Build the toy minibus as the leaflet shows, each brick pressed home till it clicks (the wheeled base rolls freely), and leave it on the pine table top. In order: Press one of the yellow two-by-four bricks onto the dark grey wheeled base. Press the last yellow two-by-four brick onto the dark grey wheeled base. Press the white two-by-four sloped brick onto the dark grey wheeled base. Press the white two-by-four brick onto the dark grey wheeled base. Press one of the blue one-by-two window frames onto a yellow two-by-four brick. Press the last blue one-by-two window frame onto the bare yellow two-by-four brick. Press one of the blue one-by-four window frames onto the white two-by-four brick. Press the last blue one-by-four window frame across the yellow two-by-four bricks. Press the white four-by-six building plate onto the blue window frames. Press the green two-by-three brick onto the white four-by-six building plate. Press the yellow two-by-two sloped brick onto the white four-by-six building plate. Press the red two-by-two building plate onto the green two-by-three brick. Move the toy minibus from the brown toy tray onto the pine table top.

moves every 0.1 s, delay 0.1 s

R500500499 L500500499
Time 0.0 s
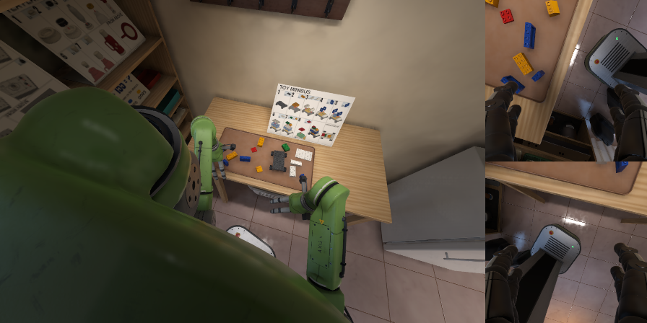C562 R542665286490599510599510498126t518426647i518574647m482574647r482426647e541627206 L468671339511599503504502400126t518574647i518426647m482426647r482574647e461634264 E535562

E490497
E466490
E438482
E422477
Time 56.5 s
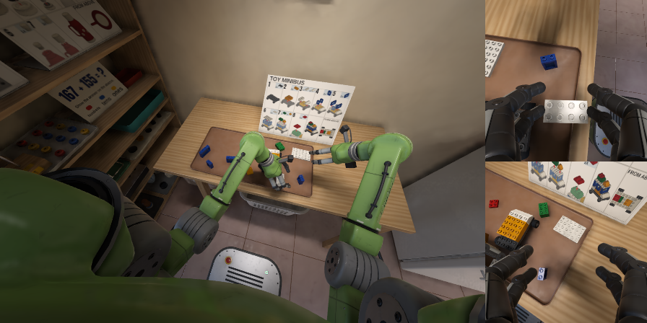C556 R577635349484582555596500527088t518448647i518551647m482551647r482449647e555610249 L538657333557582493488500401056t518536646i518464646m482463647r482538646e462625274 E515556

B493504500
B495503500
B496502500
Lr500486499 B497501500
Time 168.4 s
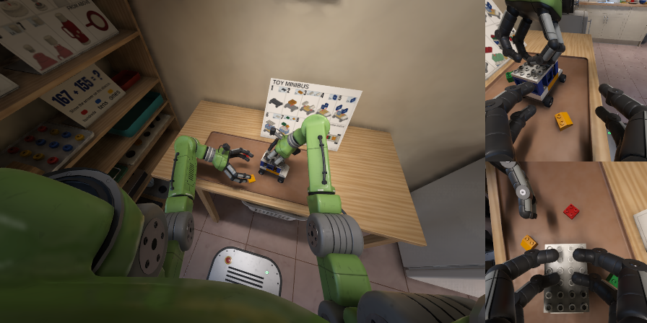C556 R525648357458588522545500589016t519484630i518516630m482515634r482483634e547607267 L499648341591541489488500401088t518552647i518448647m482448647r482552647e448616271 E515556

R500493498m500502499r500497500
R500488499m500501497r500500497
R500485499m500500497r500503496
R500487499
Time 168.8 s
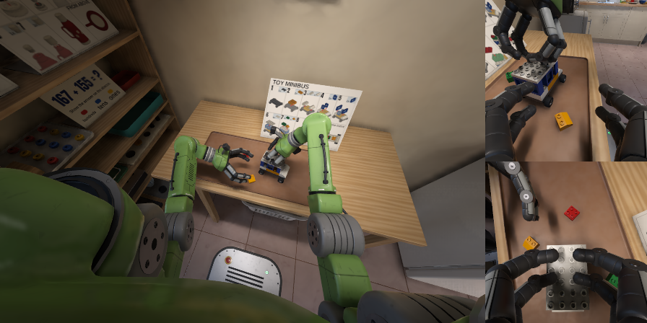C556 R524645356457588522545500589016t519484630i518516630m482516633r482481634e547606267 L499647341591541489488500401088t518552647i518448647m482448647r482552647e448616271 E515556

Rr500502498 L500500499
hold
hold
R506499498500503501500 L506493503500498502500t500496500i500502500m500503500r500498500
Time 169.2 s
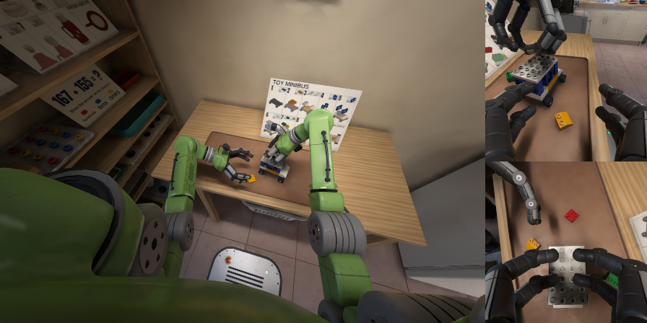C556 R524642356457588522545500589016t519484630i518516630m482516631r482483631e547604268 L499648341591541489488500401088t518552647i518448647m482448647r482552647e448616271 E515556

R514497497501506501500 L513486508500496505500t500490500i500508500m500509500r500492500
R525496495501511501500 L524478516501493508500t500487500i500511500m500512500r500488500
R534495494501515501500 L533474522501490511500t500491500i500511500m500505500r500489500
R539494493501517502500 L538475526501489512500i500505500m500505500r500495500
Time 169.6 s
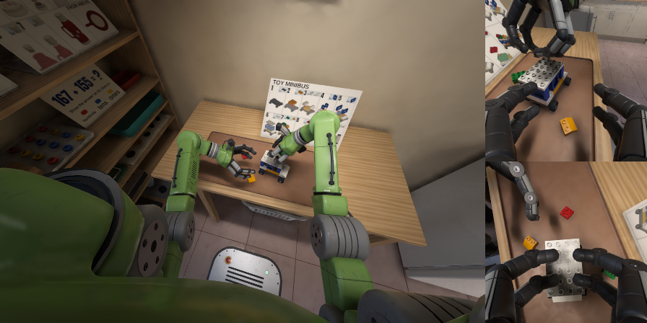C556 R530641356458587526553500585016t519484630i518516630m482516631r482483631e549605265 L504643344588546493493499400072t518543647i518455647m482456646r482545647e450614271 E515556

R540493493502518502500 L539479527500488513500t500503500i500508500m500508500r500493500
R540493493502518502500 L539488528500487513500t500494499i500517498m500519498r500483498
R539492493502518501500 L539495528500487513500t500498500i500502500m500502500r500498500
R539492492502518501500 L539500528499487513500t500499500i500495500m500495500r500504500
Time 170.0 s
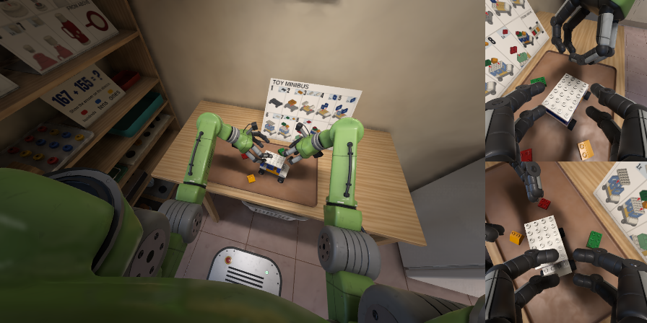C556 R546639354464585538572500569016t519484630i518516630m482516631r482483631e551605258 L519636356578562506509499400057t518539647i518466647m482466646r482534646e454611278 E515556

R539491493502518501500 L539503529498487513500
R539492493502517501500 L539511529498487513500
R539493493502517501500 L538520529498488512500t500501500r500502500
R535494493501516501500 L535529527497488511500
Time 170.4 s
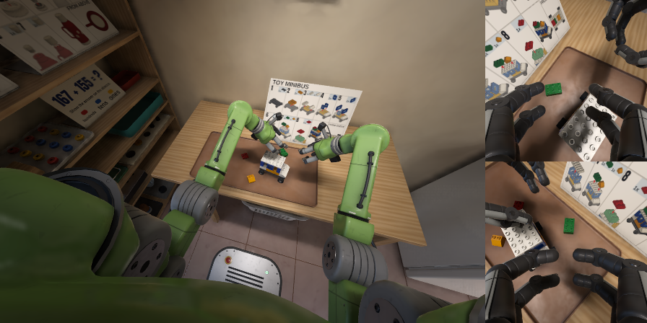C556 R562635351473583548587500549016t519484630i518516630m482516631r482483631e553607253 L535638369564575516525499403060t518538647i518462647m482462646r482537646e464606289 E515556

R530494494501514500500 L532534524497489511500
R521496495501510500500 L524535518498491508500
R513498496501506500500 L516533512500494505500
R505498498501503500500 L507527505500497503500
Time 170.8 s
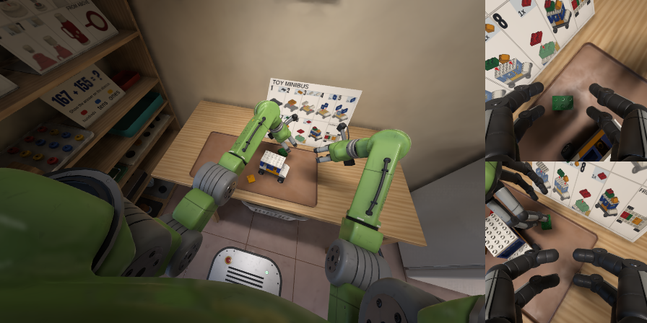C556 R575633349482582554595501531016t519484630i518516630m482516631r482483631e554608250 L548651379550585520539499408061t518538647i518462647m482461646r482538646e476603300 E515556

L501518501
L498510500
hold
L499500499
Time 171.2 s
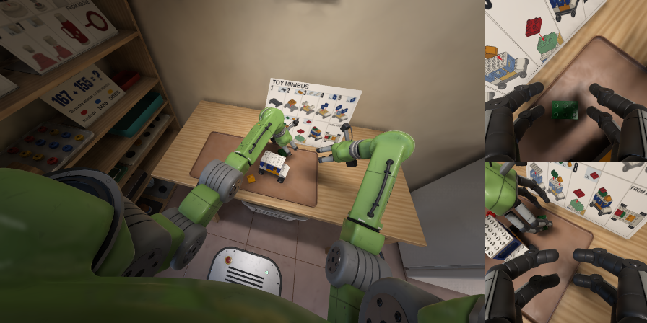C556 R577633349483582555596501528016t519484630i518516630m482516631r482483631e555609249 L550660380547586521541500409061t518538647i518462647m482461646r482538646e479604302 E515556

hold
L499500499
L499503499
L498507499
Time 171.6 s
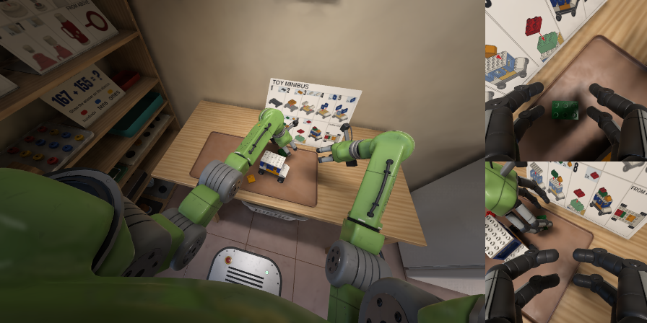C556 R577633349483582555596500528016t519484630i518516630m482516631r482483631e555609250 L550660380547586521541500409061t518538647i518462647m482461646r482538646e479605302 E515556

L498512499
L498515499t500497500i500503500m500503500r500497500
L499514499t500495500i500505500m500508500r500495500
L499511499t500495500i500505500m500505500
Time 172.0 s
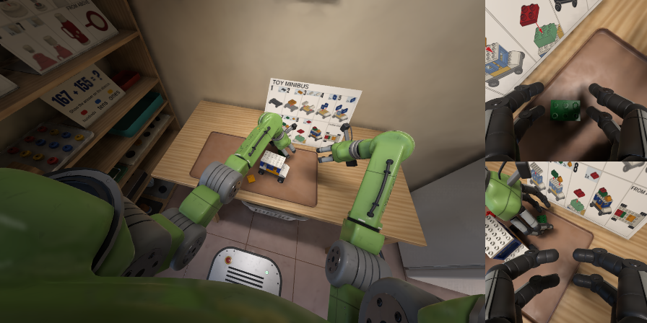C556 R577633349483582555596500528016t519484630i518516630m482516631r482483631e555609250 L549665380547586521541500409059t518537647i518463647m482463646r482537647e479606302 E515556

L499505499t500495500i500505500m500505500r500495500
Lt500495500i500505500m500505500r500495500
Lt500496500i500505500r500495500
Lt500492498i500511498m500511498r500489498
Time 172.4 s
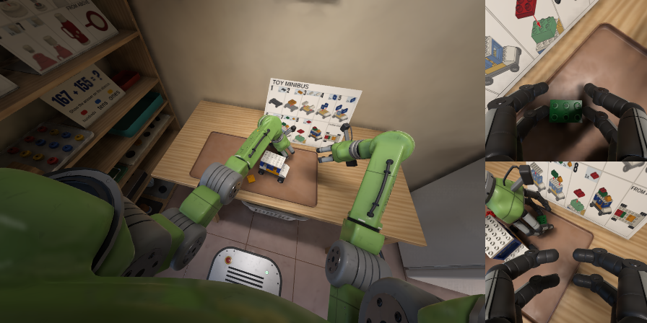C556 R577633349483582555596500528016t519484630i518516630m482516631r482483631e555609250 L549668380547586521541500409046t518531647i518469647m482469646r482531647e479607302 E515556

Lt500485496i500522494m500522494r500478494
Lt500483494i500525491m500527491r500473491
Lt500506502i500492502m500501500r500499500
hold
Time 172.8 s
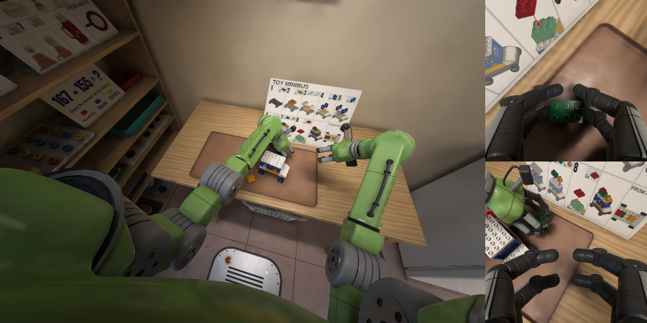C556 R577633349483582555596500528016t519484630i518516630m482516631r482483631e555609250 L549668380547586521541500409008t518515642i518491640m482471646r482529646e479607302 E515556

Lr500498500
Lm500502500
hold
L498499500m500503500r500496500
hold
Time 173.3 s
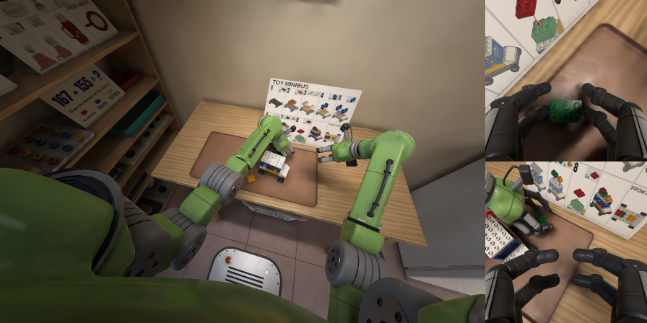C556 R577633349483582555596500528016t519484630i518516630m482516631r482483631e555609250 L549668380547586521541500409041t518528647i518472646m482469647r482531647e479607302 E515556

Lm500504500r500495500
hold
Lm500505500r500495499
L499497499m500505499
L499491499500499500500
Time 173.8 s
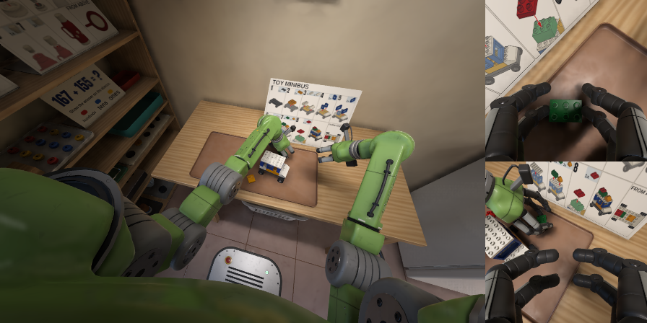C556 R577633349483582555596500528016t519484630i518516630m482516631r482483631e555609250 L549667380547586521541500409041t518528647i518471646m482470647r482530647e479607302 E515556

L496482496500497500500m500506499r500495499
L492472492500494500500
R499499498 L486465487500490500500t500498500i500502500m500505499
L482459483500486500500t500491497i500512497m500514496r500486496
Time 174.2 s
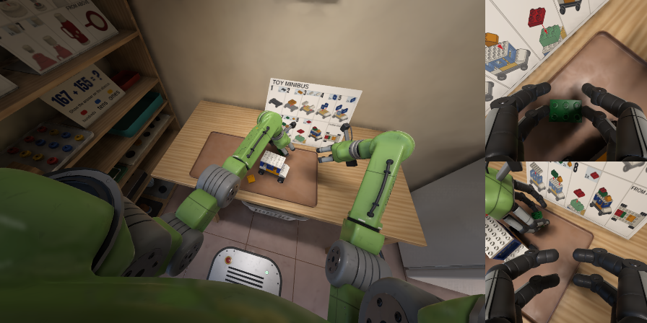C556 R577633349483582555596501528016t519484630i518516630m482516631r482483631e555609249 L547659379545586524547500412041t518528647i518471646m482470647r482530647e477606299 E515556

L480457481500484500500t500485495i500521493m500524492r500477492
L480456481500483500500t500484494i500523491m500528490r500472490
L479460481499484500500t500506503i500492503m500504500r500497500
L479466481499484500500r500497500
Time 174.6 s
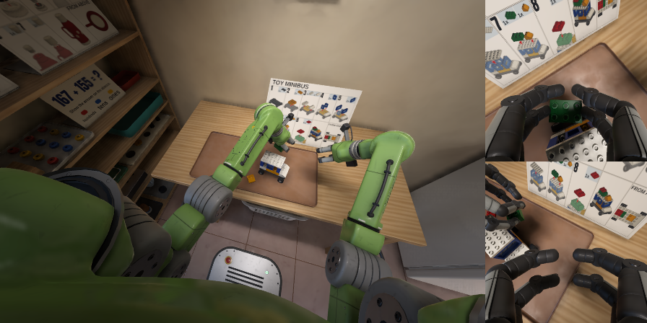C556 R577633349483582555596500528016t519484630i518516630m482516631r482483631e555609250 L539642372539585534565500424005t518513642i518492640m482471646r482529646e472604289 E515556

L479476481499483501500t500509504i500486506m500507500r500494500
L479486481500483501500m500509499r500492499
L480498482500484501500m500510499r500490499
L481510483499486500500m500511498r500489498
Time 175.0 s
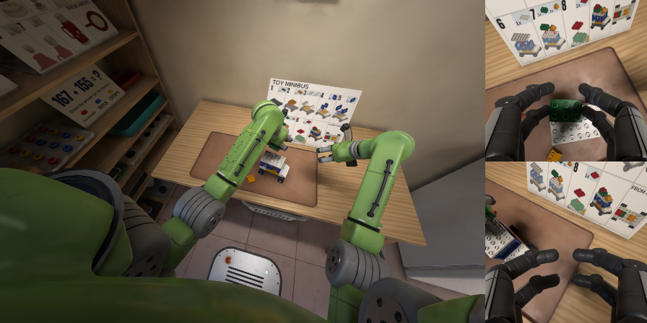C556 R577633349483582555596501528016t519484630i518516630m482516631r482483631e555609250 L530633365530585542581500441032t518524647i518476647m482471648r482530647e468603280 E515556

L485516487499489500500m500512498r500488498
L490517491499493501500m500513498r500487498
L495512495500496501500m500514497r500485497
Lm500515497r500484497
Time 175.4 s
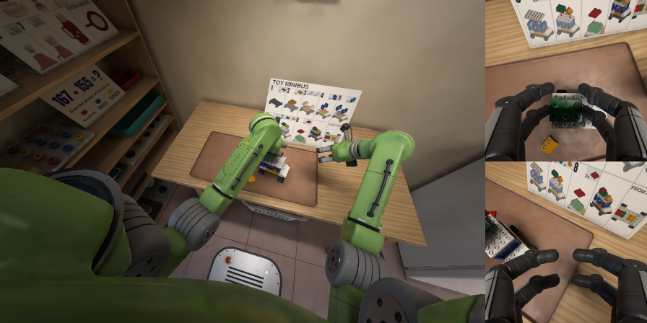C556 R577633349483582555596500528016t519484630i518516630m482516631r482483631e555609250 L525639360524586545588500453032t518524647i518476647m482471648r482530648e464608274 E515556

L499501498m500516496r500483496
Lm500517495r500483496
Lm500518495r500482495
Lm500519495r500481495
Lm500520494r500479494
L499500499m500521494
L499502499500499500500m500522493r500477493
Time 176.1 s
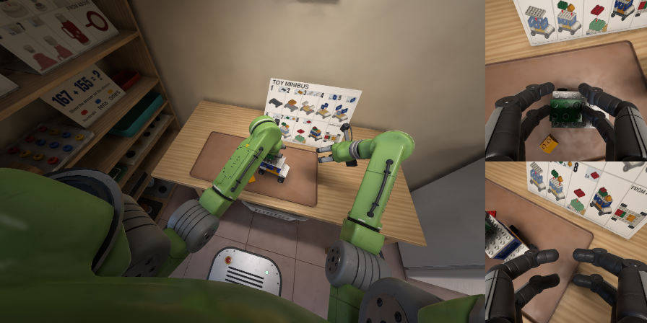C556 R577633349483582555596500528016t519484630i518516630m482516631r482483631e555609250 L525640360524586546589500454032t518524647i518476647m482471648r482529648e464609274 E515556

L498503499
L498503499m500523492r500476492
L499502499m500524492r500475492
L499502499m500525491r500474491
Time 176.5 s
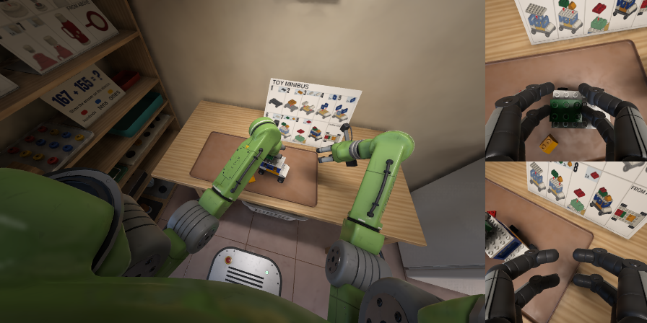C556 R577633349483582555596500528016t519484630i518516630m482516631r482483631e555609250 L524642360523586546589500455032t518524647i518476647m482471648r482529648e463609273 E515556

L499503499m500526491r500473491
L499503499m500527491r500472490
L499503499m500528490r500471490
L499504499r500471489
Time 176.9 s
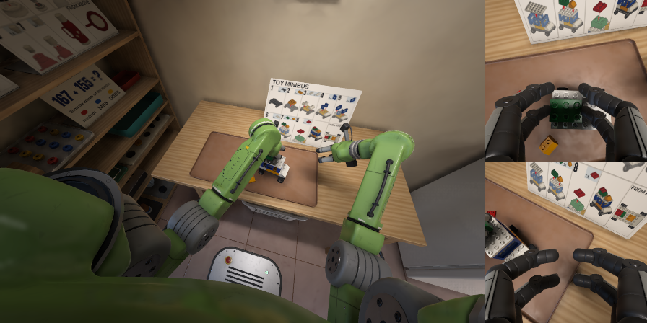C556 R577633349483582555596500528016t519484630i518516630m482516631r482483631e555609250 L524643360523586546589500455032t518524647i518476647m482471647r482529648e463610273 E515556

L499506499m500529489r500470489
L499507499m500530489r500469489
L499509499m500531488r500469488
L498510499m500532488r500468488
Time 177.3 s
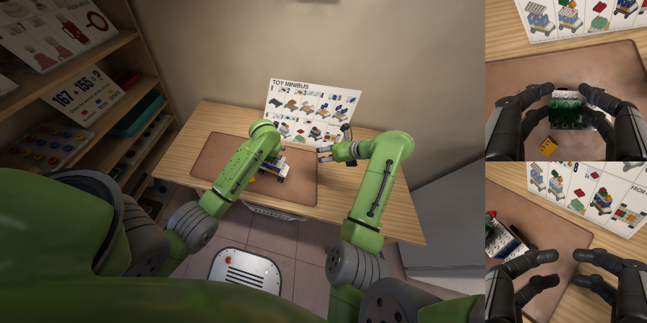C556 R577633349483582555596500528016t519484630i518516630m482516631r482483631e555609250 L524643360523586546589500455032t518524647i518476647m482471647r482528647e463610273 E515556

L498511498m500533488
L498512498m500534488r500467488
L499512499m500535487r500466487
Lm500536487
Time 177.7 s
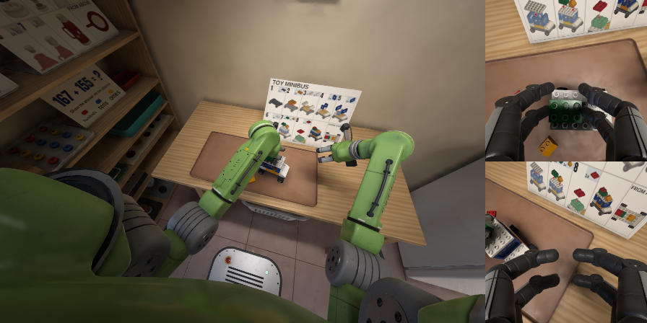C556 R577633350483582555596500528016t519484630i518516630m482516631r482483631e555609251 L524644360524585546589500455032t518524647i518476647m482471647r482528647e463610273 E515556

Lm500537487r500465487
Lm500538486r500464486
hold
L498509498t500506500i500495500m500534488r500468488
L498506498t500511500i500489500m500528490r500474490
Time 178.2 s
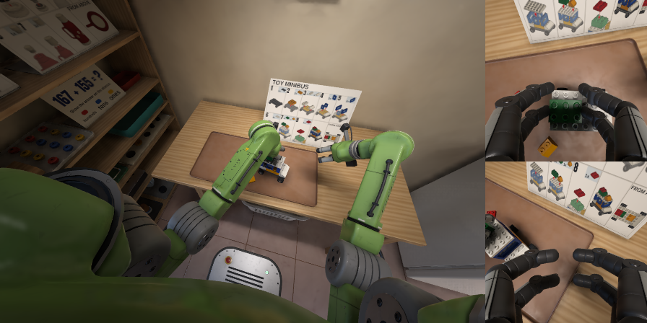C556 R577633350483582555596500528016t519484630i518516630m482516631r482483631e555609251 L524644361524585546589500455032t518524647i518476647m482471647r482528647e463610273 E515556

L499504499t500516500i500484500m500522492r500481492
L499501499t500515500i500484500m500516495r500486495
L499499498m500513496r500488496
Lm500510497r500490497
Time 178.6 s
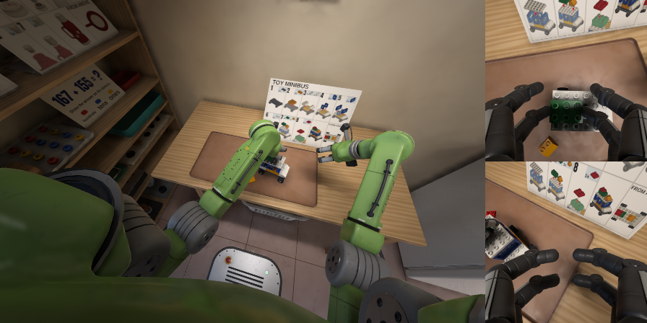C556 R577633349483582555596500528016t519484630i518516630m482516631r482483631e555609250 L524644360523586546589500455066t518542647i518459647m482472646r482530646e463610273 E515556

Lm500507498r500493498
L499499499m500504498r500495498
Lm500501499r500498499
Lm500499500r500500499
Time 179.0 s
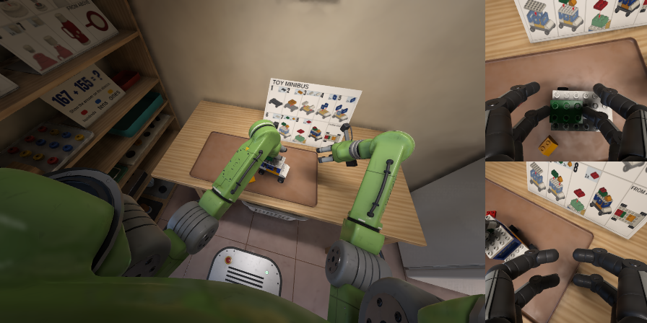C556 R577633349483582555596500528016t519484630i518516630m482516631r482483631e555609250 L524644360523586546589500455072t518544647i518456647m482471645r482531645e463610273 E515556

Lm500496500r500503500
Lm500494501r500505501
Lm500491501r500508502
Lm500490501r500509502
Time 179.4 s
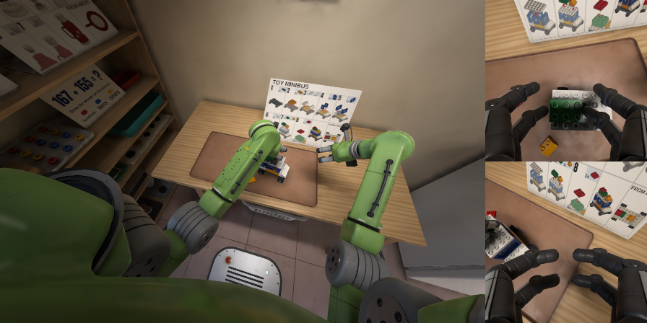C556 R577633349483582555596500528016t519484630i518516630m482516631r482483631e555609250 L524644360523586546589500455072t518544647i518456647m482466646r482534645e463610273 E515556

Lm500492501r500508501
Lm500495500r500505500
hold
hold
Rt500499502i500501502m500501501r500499501
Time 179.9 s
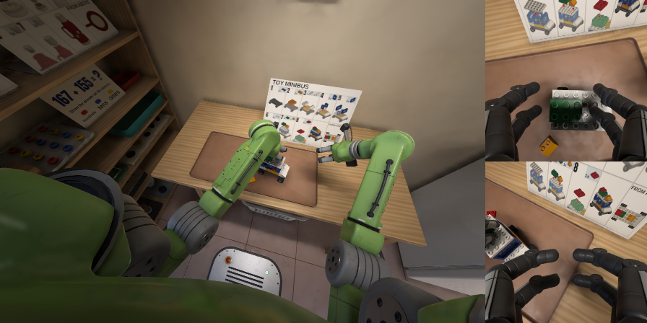C556 R577633349483582555596500528016t519484630i518516630m482516631r482483631e555609250 L524644360523586546589500455072t518544647i518456647m482456646r482544647e463610273 E515556

Rt500489510i500511510m500511509r500490509
Rt500472516i500531517m500531517r500470517
Rt500455514i500548514m500548514r500452514
Rt500459507i500544506m500544506r500456506
Rt500474500i500528499m500528499r500471499
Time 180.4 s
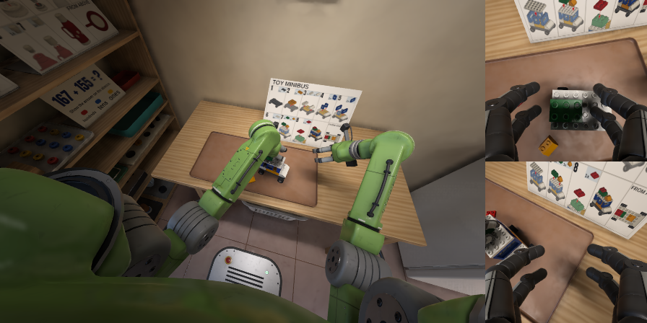C556 R577633349483582555596500528074t519456647i518546648m482546648r482455648e555609250 L524644360523586546589500455072t518544647i518456647m482456646r482544647e463610273 E515556

Rt500486498m500512498
hold
hold
R492499499t500509500i500496500m500496500r500505500 L499493499
